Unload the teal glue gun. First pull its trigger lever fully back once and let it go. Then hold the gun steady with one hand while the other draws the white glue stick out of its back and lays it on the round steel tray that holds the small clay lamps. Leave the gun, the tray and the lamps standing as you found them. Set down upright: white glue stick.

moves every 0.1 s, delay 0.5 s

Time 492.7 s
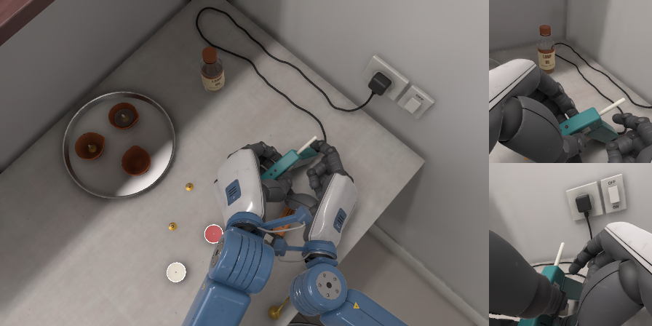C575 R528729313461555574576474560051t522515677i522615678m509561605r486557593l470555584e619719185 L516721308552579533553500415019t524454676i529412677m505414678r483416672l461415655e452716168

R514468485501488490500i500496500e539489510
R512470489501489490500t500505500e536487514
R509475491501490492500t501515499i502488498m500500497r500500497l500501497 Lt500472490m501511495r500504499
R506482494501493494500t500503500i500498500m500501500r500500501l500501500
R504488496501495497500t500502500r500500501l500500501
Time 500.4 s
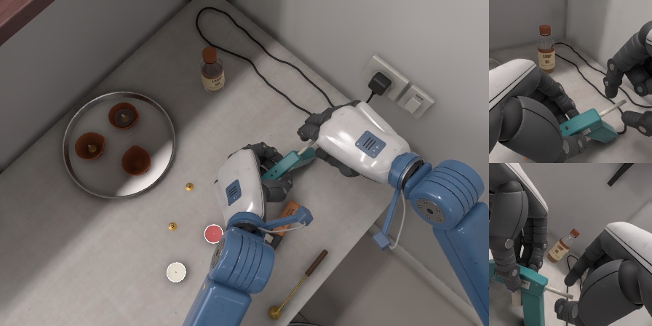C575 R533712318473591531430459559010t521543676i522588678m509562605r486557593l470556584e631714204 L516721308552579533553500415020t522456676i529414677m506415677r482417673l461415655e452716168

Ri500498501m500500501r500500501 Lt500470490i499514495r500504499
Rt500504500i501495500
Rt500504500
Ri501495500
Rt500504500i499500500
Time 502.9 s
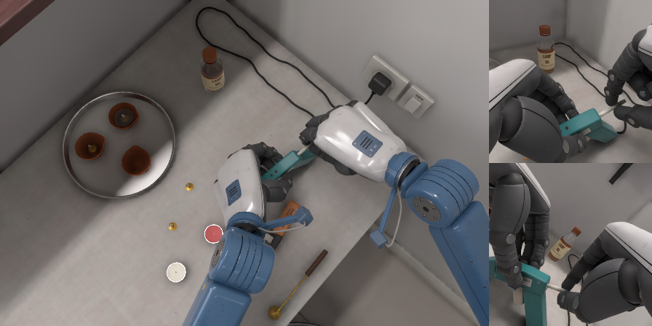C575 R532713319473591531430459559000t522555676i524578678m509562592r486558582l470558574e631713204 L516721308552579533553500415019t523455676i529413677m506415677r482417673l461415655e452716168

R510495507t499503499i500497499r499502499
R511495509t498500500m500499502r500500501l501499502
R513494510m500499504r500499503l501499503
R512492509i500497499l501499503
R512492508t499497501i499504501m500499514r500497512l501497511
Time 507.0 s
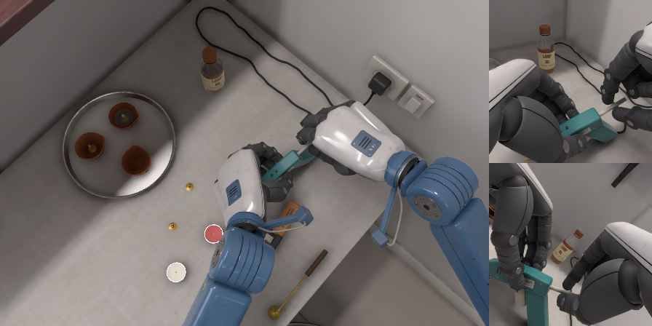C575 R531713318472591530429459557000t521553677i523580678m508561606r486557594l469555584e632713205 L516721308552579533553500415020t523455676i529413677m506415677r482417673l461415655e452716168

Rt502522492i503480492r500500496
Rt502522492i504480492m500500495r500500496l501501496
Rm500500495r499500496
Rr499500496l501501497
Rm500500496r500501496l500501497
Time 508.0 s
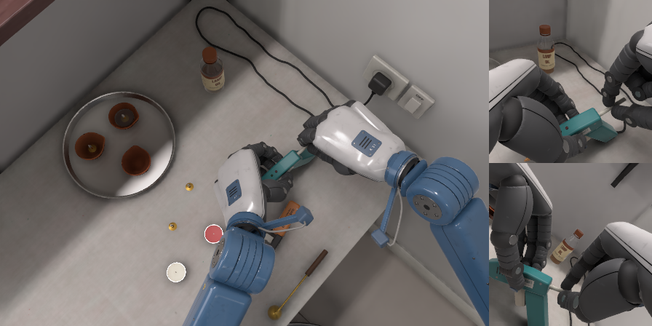C575 R531713318472591531429459557000t522556676i525577678m509561596r486557585l470558577e632713205 L516721308552579533553500415020t523456676i529413677m506415677r482418673l461415655e452716168

R506495504m500502498r500502498 Lt497479493i500510497
R507494505 Lt498475492i500512497m501510496
R507494505 Lt498472490i500513496m501511495
R507494505 Lt498471490i500514495r501503499
R506494505
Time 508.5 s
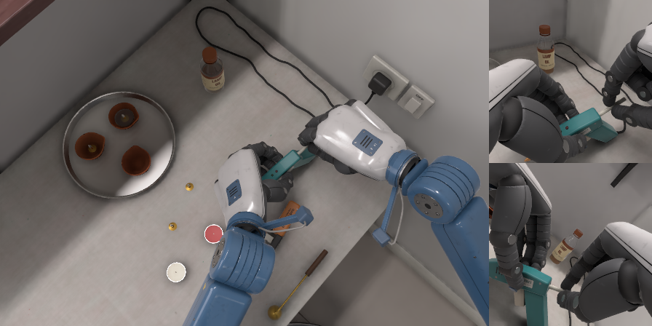C575 R532713319471591530429459557000t523556676i525577678m509562590r486559581l469559573e633712206 L516721308552579533553500415020t523456676i529413677m506415677r482418673l461415655e452716168

R506494504
R505494503e500498505
R503496502e498499503
hold
hold
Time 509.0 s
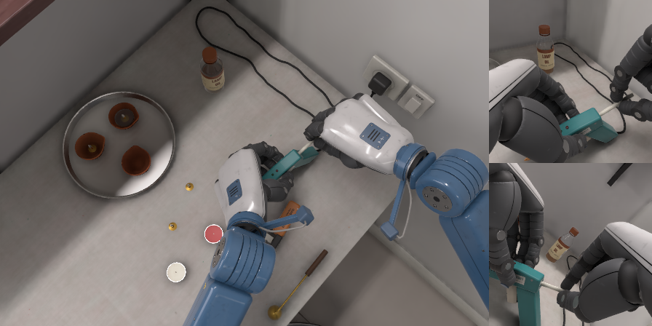C575 R535712321471591530429459557000t523556676i525577678m509564589r486560580l469559572e635711208 L517721308552579533553500415020t523455676i530413677m506415677r482418673l461415655e452716168

R501498499
R502497500t501517494i501483493r500501499
R504497501t502515495i501485494
R506495504t501513495i501487495
R509493507t502512496i502488496
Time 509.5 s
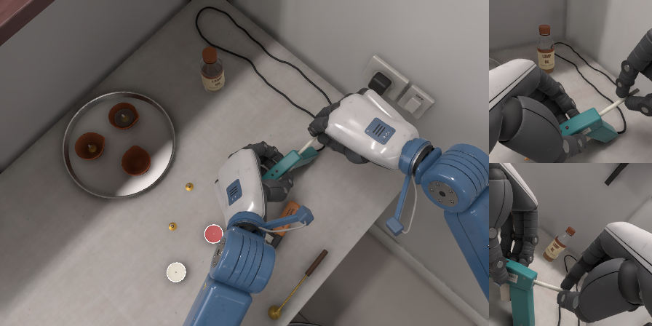C575 R536711323471591530429459557000t523556676i525577678m509564589r486560580l469559572e635711208 L516721308552579533553500415020t523455676i530413677m506415677r482417673l461415655e452716168

R510492508t501511496i501489496
R510492507t501511497i501490497
R508494506t501510497
R504496503 Lt498478493i499510497m500510496
R501498501 Lt498481494i499509497m500509496
Rt502509497i502490496
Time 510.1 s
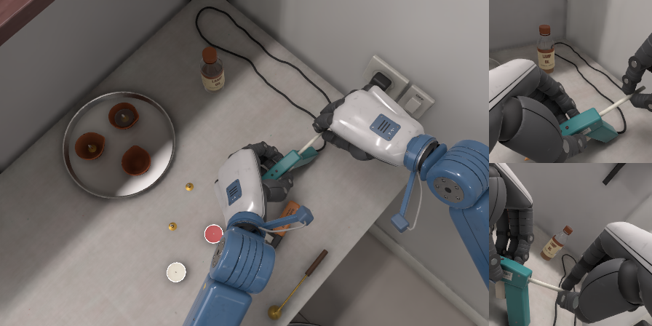C575 R539709325472591530429459557000t522555676i523578678m509564589r486561579l469559572e637709211 L516721308552579533553500415020t523455676i530413677m506415677r482417673l461415655e452716168

hold
Ri502491497
Rt501508498i501493498 Lt498485496i500507498m500507497r500502499
R499495498501500499500t501506498i500494498 Lt499495499i500502499m500502499r500501500
R498492497501499499500t501505499i500495499m500500501r499500501 Lt500501500i500499500m500499500r500499500
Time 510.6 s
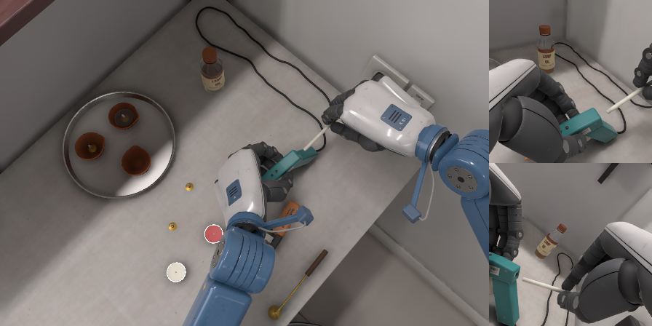C575 R542707327471591530429459556000t522555676i523578678m509564589r486561579l469559572e639708212 L516721308552579533553500415020t523456676i530413677m506415677r482418673l461415655e452716168

R497489497502499499500t501504499i500496499m500499503r499500502l501500502 Ll500499500
R496488497502499499500t501503499i501497499m500499504r500499503l501499503 Li500499500m500499500r500499500l500498500
R496487496502499499500m500499504r500499503l501499503 Lt500500499i500499500m500499500r500499500
R496487496502498498500t501503499i500497499m500499504r500499503l501499503 Lt500502500i500497500m500497500r500497500l500496500
R496487497m500499504r500499503 Lt499506500i500493501m500491500r500492500l500492500
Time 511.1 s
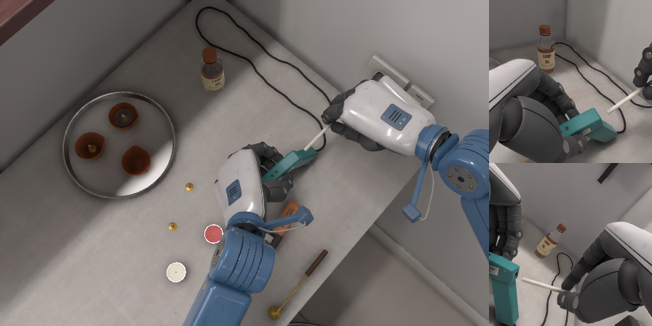C575 R542706327472591531428459556000t522555676i523578678m509564589r486561579l469559572e639708213 L516721308552579533553500415022t523457677i530413677m505415677r482417673l461415655e452716168

R496486497502499499500i500498499r500499503l501499502 L499498499t499510500i500489501m500488500r500485500l501488500
R496486496503499499500t501502499m500500502l501499502 L497495497t499509500i500488501m500488501r500484500l501487500
R494485495503498498500m500500502r500500502e495499507 L493489495i500493500m500493500l500488500
R489483495505497497500 L486480491l500493500
R482482496507496496500r500500501l500500501 L479474488501501501500
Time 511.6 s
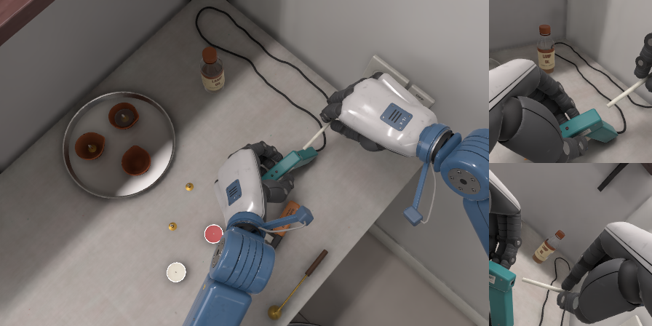C575 R540700326474590533426459553000t522554676i523579678m509562595r486559584l470558576e639706216 L516721308552579533553500415027t523460677i530410677m506412678r482414673l460412655e452716168

R473486496509495494500 L470470487502503502500
R466492496510493493500m499500501 L462471486503504503500
R461496497512493493500t500502500 L454473487505506504500e450484490
R461497498513493493500 L450477488506507505500e443479485
R460497497513493493500 L448479489507508506500
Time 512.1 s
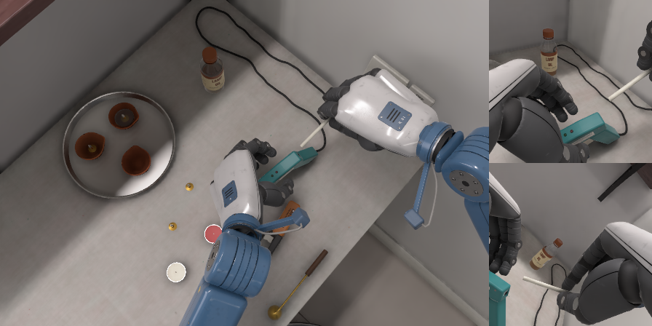C575 R537693325475589538423458548000t522554676i523579678m509562598r486559587l470557579e637706219 L512716306552579533553500415050t522469677i530398678m505398678r482397673l461395655e448715167

R461497497513492492500 L448479489507508506500
R461498497513492493500 L448480489507508506500
R462498498513492493500 L449480489507508506500
R462498498513493493500e478498511 L448482489507508506500
R461498498513493493500e477497512 L448485488507508506500e448455469
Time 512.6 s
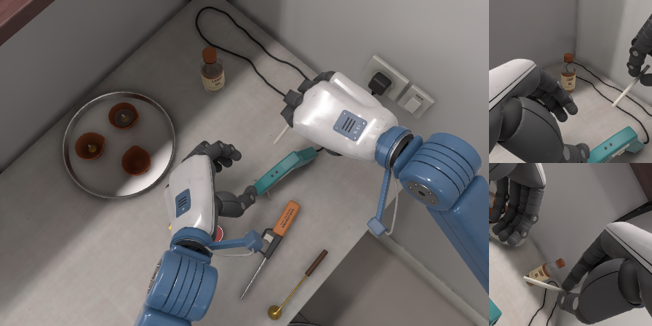C575 R519690325481583553413461530000t522554677i523579678m509562599r486559588l469557579e628705227 L491703300549580535545511411050t522470677i530398678m505398678r482397673l461394655e423707160

R460501497513492493500e478496512 L447490488508507506500e451450467
R460503498513492493500e478495512 L447495487508507506500e455447466
R458507498512492493500 L447501487507507506500
R456509497512492494500e481490517 L448505488506507506500
R459513497511493494500e487486520 L452509488506507506500
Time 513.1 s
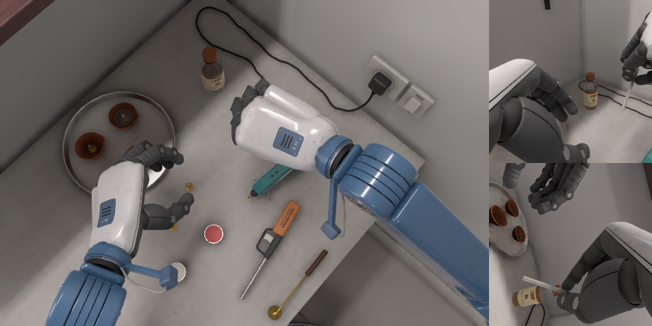C575 R499688325485571568405470510000t522554677i523579678m509562599r486559588l469557579e617703233 L463694294545581538530527408050t522470677i530398678m505398678r482397673l461394655e396688145

R463514498510494495500e485489515 L456512489506506505500e472440487
R471512498507495497500 L467511491504504503500e480452495
R482508498504496498500 L479507494502502502500e486465501
R491505498503498499500 L488503496501502502500e491476505
R493503499502498500500 L492502496e492478506
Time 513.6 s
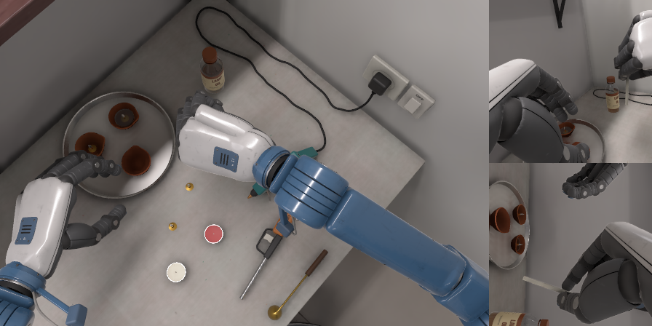C575 R476691325484557580402483492000t522554677i523579678m509562599r486559588l469557579e607699241 L435694289541580543514541410050t522470677i530398678m505398678r482397673l461394655e374657130

R492504499502498500500 L491503496501501501500
R492503500502498499500 L492504496501501501500
R492504498502499499500 L491503496501501501500
R492504498502499499500 L491502496501501502500
R492504498502499499500 L491502496502501502500
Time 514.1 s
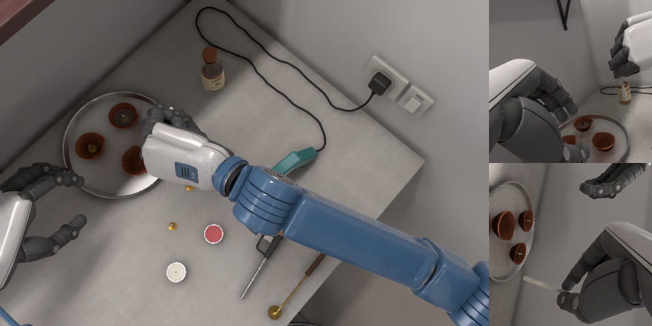C575 R464696325482550585402490485000t522554677i523579678m509562599r486559588l469557579e601698242 L420698285540580545505547412050t522470677i530398678m505398678r482397673l461394655e367638128

R492504499502498499500 L491503495
R491507499502498499500 L486504494502502502500
R490509499502498499500 L483505493502503502500
R489510498503499499500 L483507492502503502500
R489510499503499498500 L482508492502502502500
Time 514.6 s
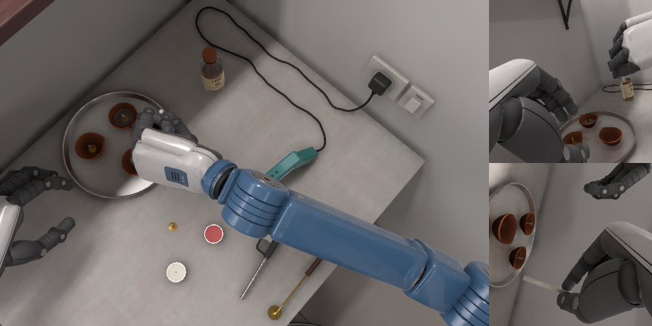C575 R459698325481547586402493482000t522554677i523579678m509562599r486559588l469557579e598698243 L415701284539579546503549413050t522470677i530398678m505398678r482397673l461394655e364625132

R489512498503498499500 L480509492502503503500
R492518499502498499500 L475510491503504503500
R495524498 L472511491503504503500
R498519499 L478509492502503503500
R500511499 L487505495502502502500
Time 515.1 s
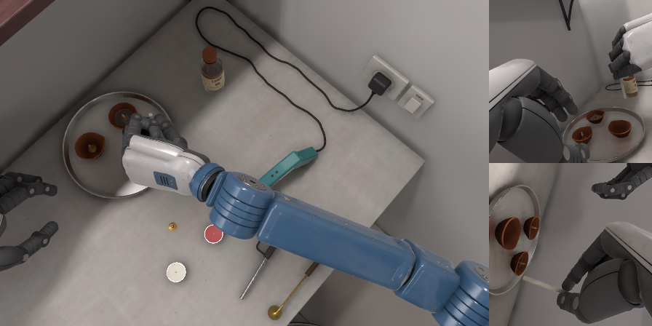C575 R453703325480544588402496480000t522554677i523579678m509562599r486559588l469557579e594698242 L406704282539579548498553415050t522470677i530398678m505398678r482397673l461394655e362618133

hold
R502500499
hold
L501498499
R501498499501500500500
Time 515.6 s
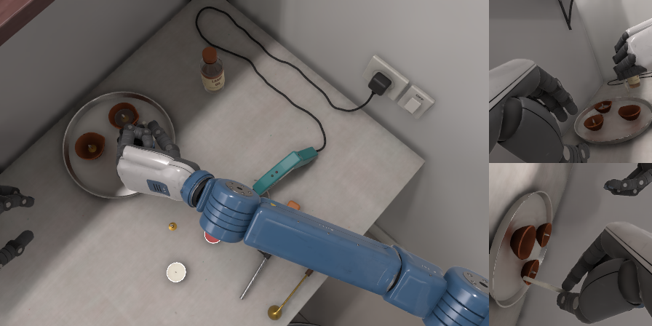C575 R450713325480542588402498478000t522554677i523579678m509562599r486559588l469557579e592699240 L393709279538578549490557418050t522470677i530398678m505398678r482397673l461394655e362618133

hold
hold
hold
hold
R502498500 L502498500
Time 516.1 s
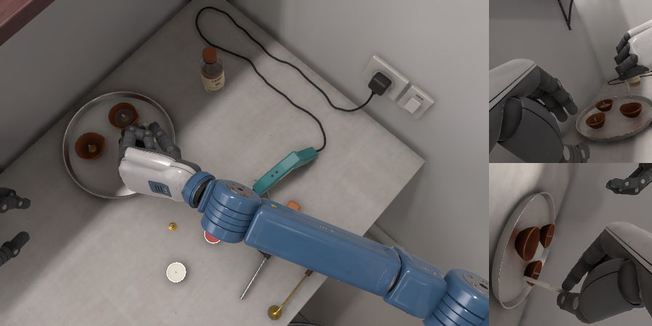C575 R450713325479542588402498478000t522554677i523579678m509562599r486559588l469557579e592699239 L392709278538578550489557419050t522470677i530398678m505398678r482397673l461394655e362618133

hold
hold
R502499499
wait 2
R501501500
R501506500
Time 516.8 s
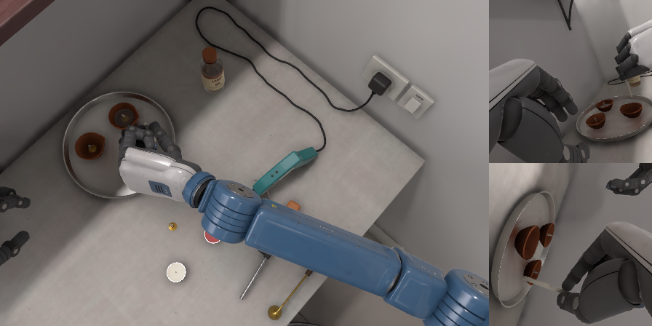C575 R450713325479542588402498478000t522554677i523579678m509562599r486559588l469557579e592699239 L393709279538578550489557419050t522470677i530398678m505398678r482397673l461394655e362618134

R501512501500500499500
R501516501501500499500
R501514501501500499500
R501509499
R502504499
R502503499
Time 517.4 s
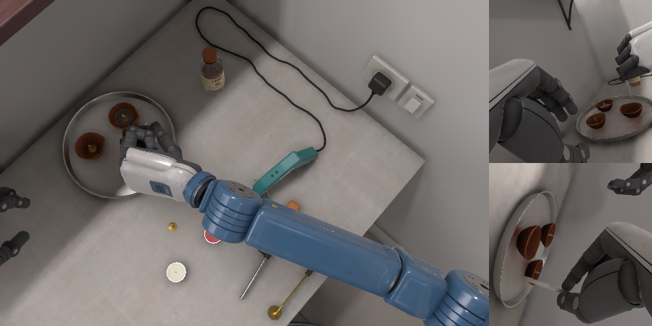C575 R450715325479542588402498478000t522554677i523579678m509562599r486559588l469557579e592700239 L393709279538578550489557419050t522470677i530398678m505398678r482397673l461394655e362618134

R501501500
hold
hold
R501499499
hold
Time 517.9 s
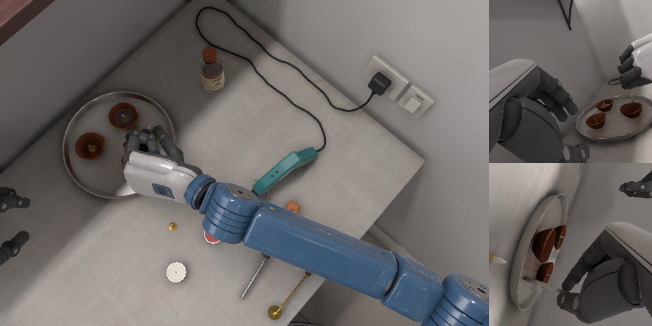C575 R450721326480541589402500478000t522554677i523579678m509562599r486559588l469557579e592701237 L393709279538578550489557419050t522470677i530398678m505398678r482397673l461394655e362618134

L502498499
R502499499501500501500t500503499r500499501
Rt500501500i500499500r500500501
Rt500499500i500501500r500501500
Rr500501499
Rt500499500i500501500
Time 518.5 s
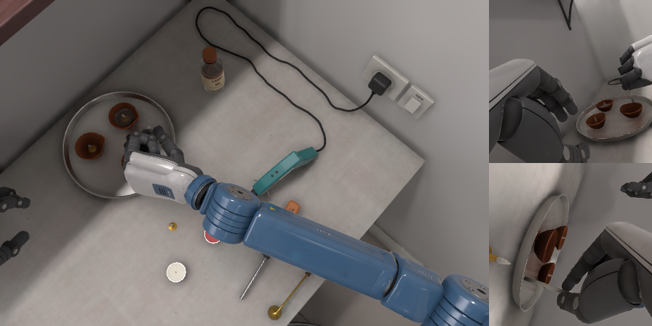C575 R450722326480541589402500478000t522554677i523578678m509562599r486559588l469557579e592701237 L393709279538578550489557419050t522470677i530398678m505398678r482397673l461394655e362618134

Rt501499500i500502500
Rt500498500i499503500
Rt500494500i499506500m500500501r500499501l500500501
Rt500491500i499509500m500500503r500500503l500500502
Rt500492500i499509500m500500503r500498504l501499503
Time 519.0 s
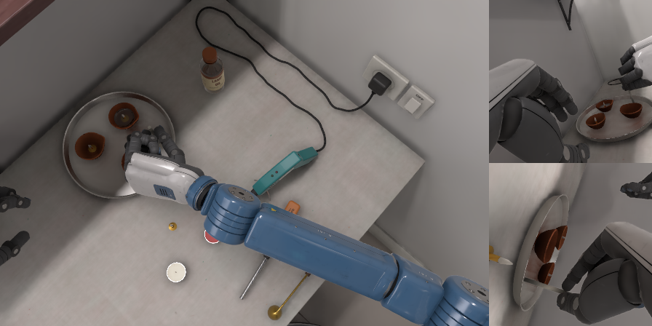C575 R450722326480541589402500478000t521553677i523579678m509562599r486559588l469557580e592701237 L393709279538578550489557419050t522470677i530398678m505398678r482397673l461394655e362618134

Rt500495500m500500503r500500503l501499503
Rm500500503r500500503
Rr500500502l500500502
R502497496t500497500i499504500
R503495492t500493500i499507500
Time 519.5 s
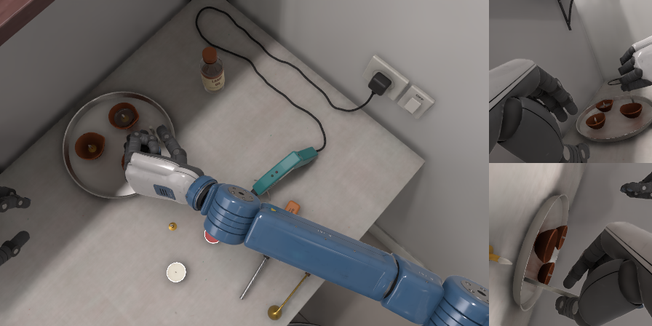C575 R450722326480541589402500478011t521543677i522588678m509562603r486558591l470556582e592701237 L393709279538578550489557419050t522470677i530398678m505398678r482397673l461394655e362618134

R504491484t500490500i500510500
R506487478t500491500i500509500
R507479471t500495500
R508471469
R508468470
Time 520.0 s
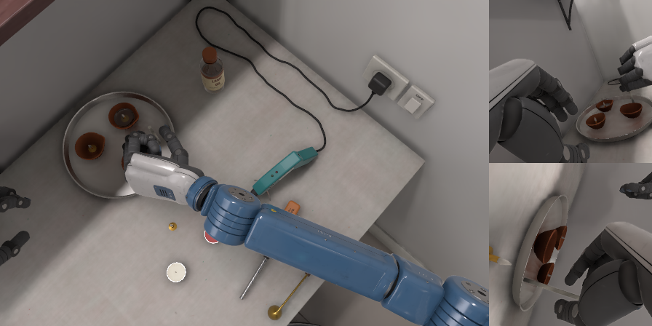C575 R451721324480541589402500478017t521539677i522593678m509562605r486557593l470556584e593702236 L393709279538578550489557419050t522470677i530398678m505398678r482397673l461394655e362618134

R507470474
R505477481
R503484488
R502492494
R501496497
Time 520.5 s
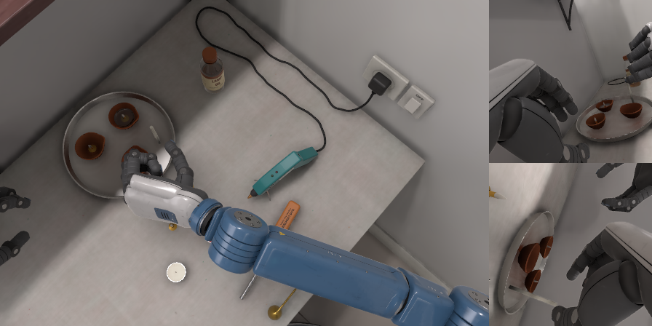C575 R454710310479540589403499477030t521531677i522602678m509562605r486557593l470556584e597705232 L393709279538578550489557419050t522470677i530398678m505398678r482397673l461394655e362618134

hold
hold
hold
hold
hold
